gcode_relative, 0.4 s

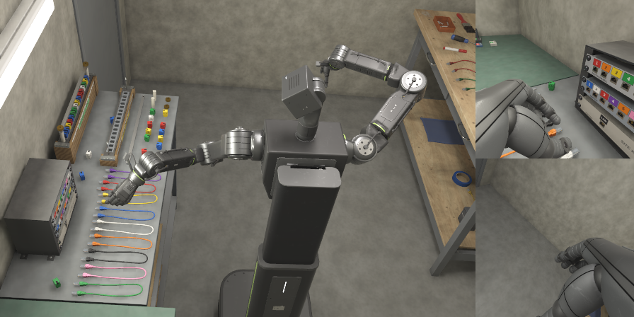R 545 -160 353, 0 0 -100, 100 0 0, 81, tips 13 -10 103, 18 89 104, 3 90 105, -11 90 102, -24 88 86. L 11 668 162, 12 68 -73, 98 -21 -4, 10, tips 12 -23 104, 13 -55 105, 5 -37 62, -8 -34 55, -18 -33 50. Base. Camera -1159 343 1588, 70 -7 -71, -2 -100 8

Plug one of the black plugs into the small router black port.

T2 G91 G1 X-8.6 Y-6.4 Z-10.1 A-0.6 B-0.8 C4.8 S10.4
